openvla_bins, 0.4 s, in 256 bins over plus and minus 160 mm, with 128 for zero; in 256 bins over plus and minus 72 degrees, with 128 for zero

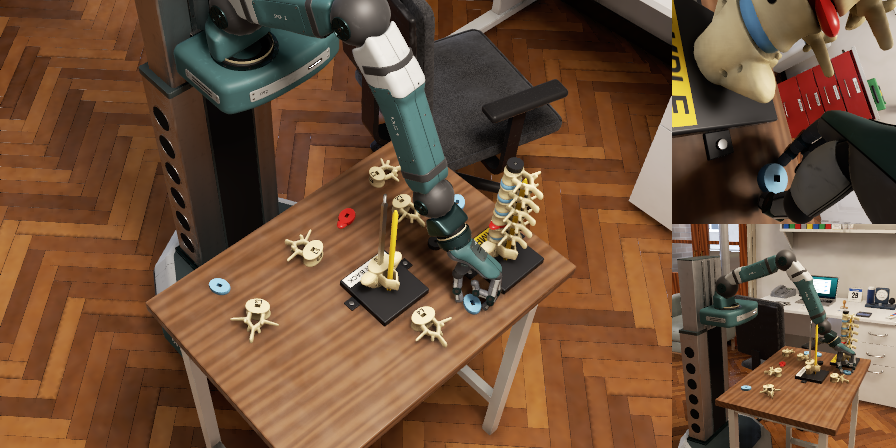R 264 147 1688, -12 83 54, 94 27 -21, 22, tips 15 21 124, 16 72 125, 6 43 74. Base. Camera 2183, 0 -63 -78

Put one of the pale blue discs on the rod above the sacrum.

128 128 128 128 128 128 45 128 133 128 128 122 128 128 128 128 128 128 128
